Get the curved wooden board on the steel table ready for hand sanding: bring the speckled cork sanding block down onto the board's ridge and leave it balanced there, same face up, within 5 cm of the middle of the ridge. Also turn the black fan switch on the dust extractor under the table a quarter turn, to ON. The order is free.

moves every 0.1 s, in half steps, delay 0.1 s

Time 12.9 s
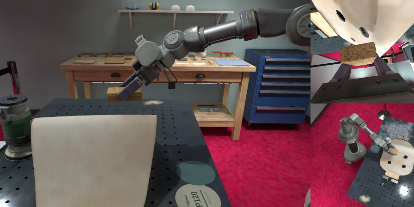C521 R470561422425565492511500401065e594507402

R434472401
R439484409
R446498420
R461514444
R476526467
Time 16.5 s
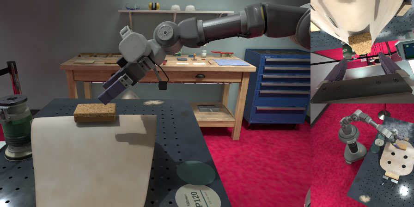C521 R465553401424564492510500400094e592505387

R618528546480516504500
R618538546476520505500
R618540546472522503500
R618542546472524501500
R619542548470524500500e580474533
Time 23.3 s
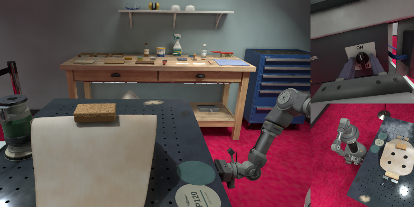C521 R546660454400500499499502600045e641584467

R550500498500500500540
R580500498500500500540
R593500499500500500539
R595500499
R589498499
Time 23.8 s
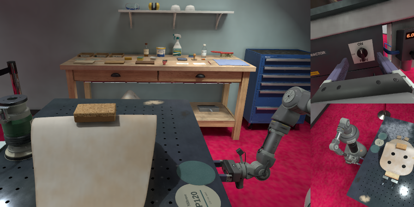C521 R558660454400500500500502600085e648582468

R572498499
R556498499
R532500498
hold
R504500500
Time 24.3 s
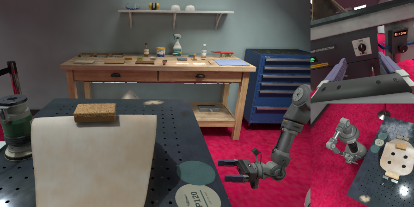C521 R573660454400500500500502600094e657580469

hold
hold
hold
hold
hold
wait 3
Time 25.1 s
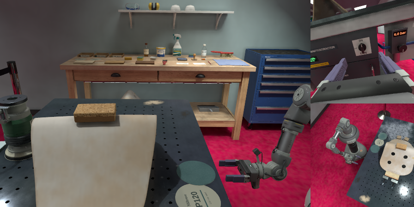C521 R574660454400500499499502600094e658580469

hold
hold
hold
hold
hold
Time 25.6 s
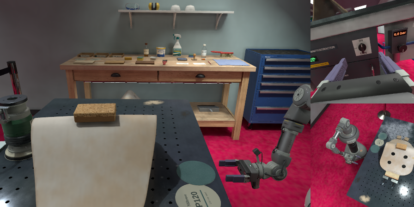C521 R574660454400500499499502600094e658580469

hold
hold
hold
hold
hold
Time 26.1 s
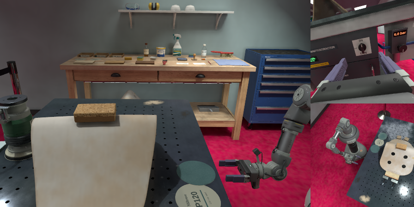C521 R574660454400500499499502600094e658580469

done
